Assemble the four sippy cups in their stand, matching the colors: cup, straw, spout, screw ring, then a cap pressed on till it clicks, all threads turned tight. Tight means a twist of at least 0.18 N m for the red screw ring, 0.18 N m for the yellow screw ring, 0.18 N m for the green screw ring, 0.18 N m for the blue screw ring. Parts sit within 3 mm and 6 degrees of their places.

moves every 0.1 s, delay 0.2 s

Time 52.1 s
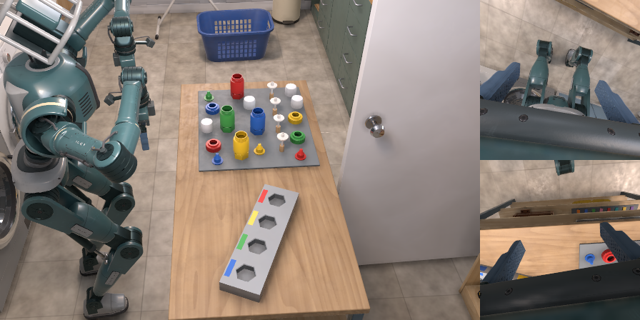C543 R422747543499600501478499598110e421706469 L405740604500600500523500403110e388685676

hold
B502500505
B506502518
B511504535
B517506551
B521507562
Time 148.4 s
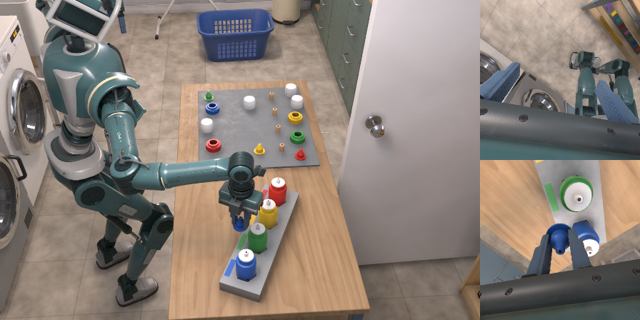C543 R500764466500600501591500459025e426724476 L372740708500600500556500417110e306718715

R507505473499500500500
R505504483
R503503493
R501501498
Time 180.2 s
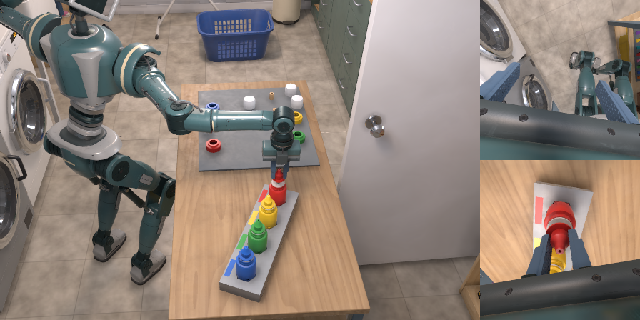C543 R529770520500600500600500501025e455720531 L320740727500600500586500449110e258719706

R500505500
R500502500
hold
hold
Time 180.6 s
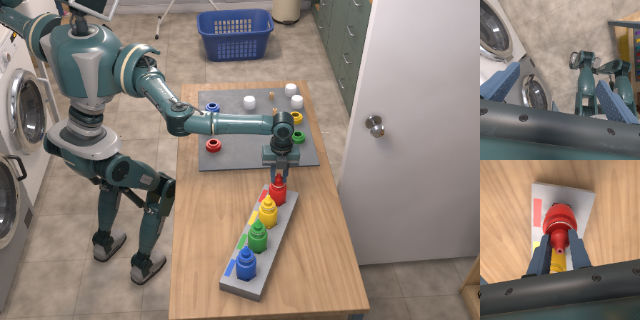C543 R529774520500600500600500501025e454721531 L320740727500600500586500449110e258719706

R500501500500500500513
hold
hold
hold
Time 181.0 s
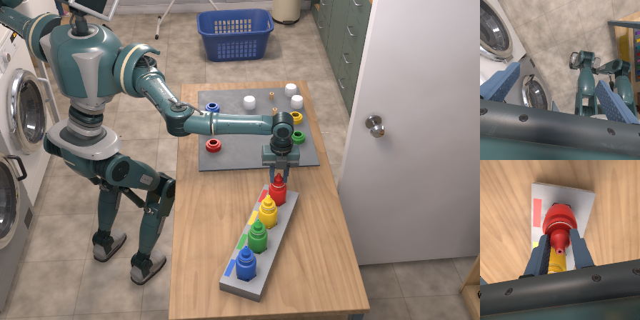C543 R529774520500600500600500501034e454721531 L320740727500600500586500449110e258719706

R500495500
R500485500e502498501
R501476503500496500540e503495502
R502470509500488501540e504491503
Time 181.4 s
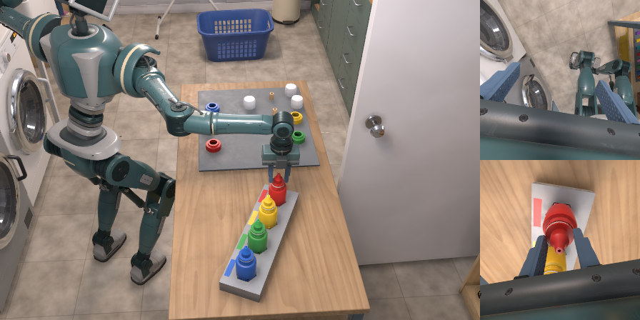C543 R529773520500600500600500501038e454721531 L320740727500600500586500449110e258720706

R504474519500483501540e505491504
R508485533500481500533e506494504
R510495545500481500500e508500505
R511500553500481501500e513502508
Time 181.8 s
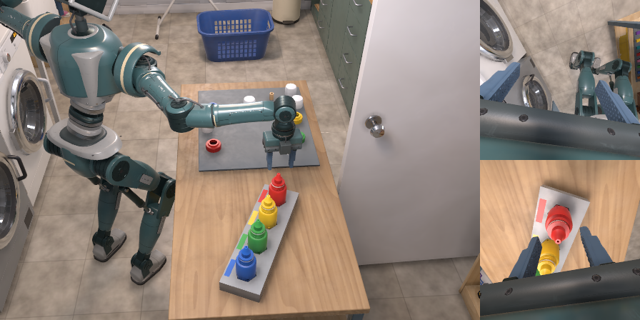C543 R530762526500600500598500519062e456718532 L320740727500600500586500449110e258719706

R512506555500481501500e517504511
R512510556501481500500
R512513555501481500500
R511515554501481501500
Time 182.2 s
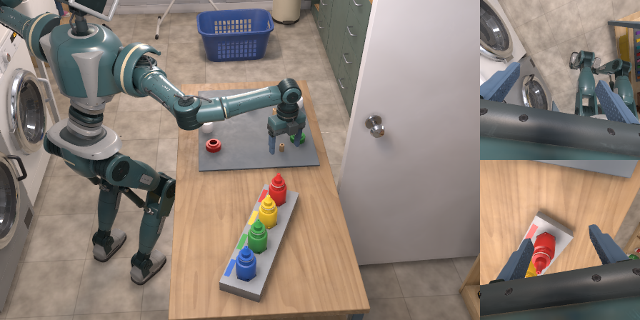C543 R535762548500600499589501546081e461718535 L320740727500600500586500449110e258719706

R512517554500481501500
R512517554500481500500
R511516554501481500500
R511516554501481500500
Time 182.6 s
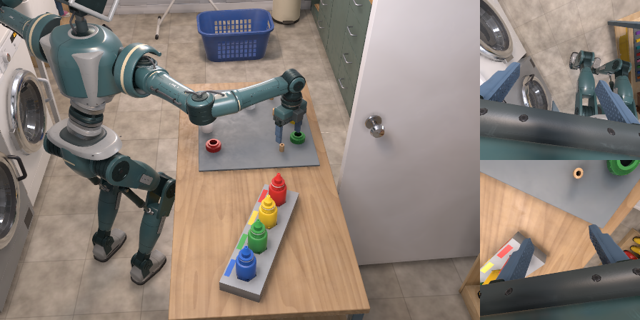C543 R540769571499600499573501569081e469719542 L320740727500600500586500449110e258719706

R511516554500481500500
R511516554500481500500
R512516553501482500500
R512516553501482500500
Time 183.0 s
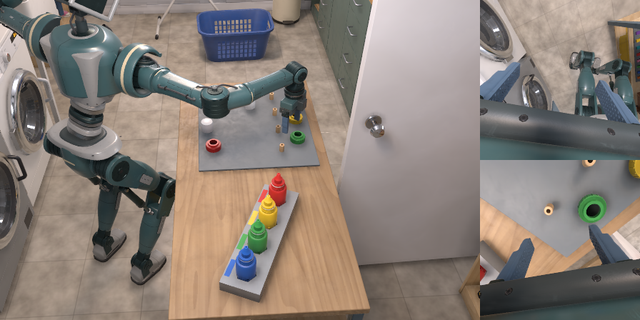C543 R544775594499600499551501586081e480722553 L320740727500600500586500449110e258719706

R511517554500481500500e520508541
R511516554500481500500e519506545
R510515550500481500500
R509513543500481500500
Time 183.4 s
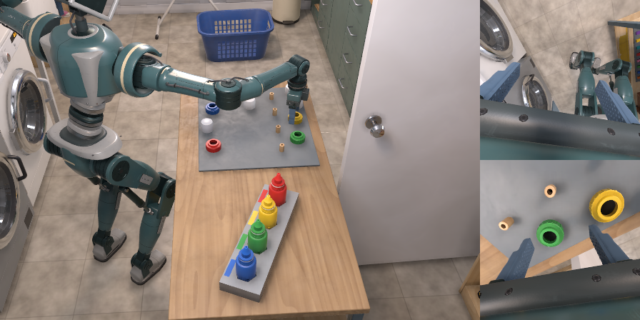C543 R549782617499600500525500597081e489726569 L320740727500600500586500449110e258719706

R507511532500481500500
R505508521500481500500
R503505511500486500500
R501502505500493500500
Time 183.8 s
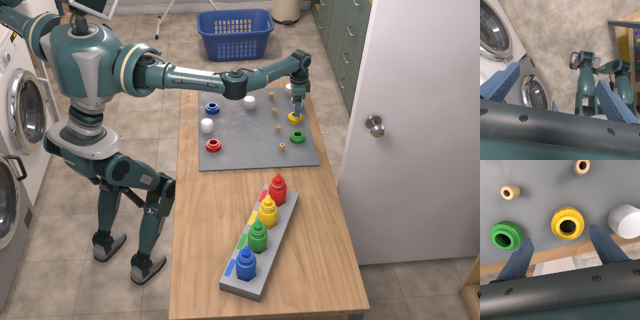C543 R553787633499600500498500600081e494728586 L320740727500600500586500449110e258719705

hold
hold
hold
R500508500
R500517500
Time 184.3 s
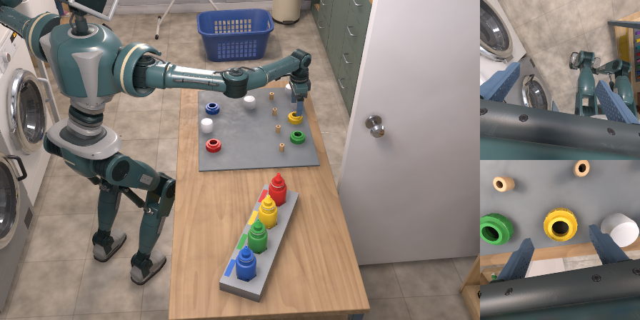C543 R553788636500600499488500599081e494729590 L320740727500600500586500449110e258719706

R500525501501500500500
R499527501501500500483
R499522500
R500515500500500500474
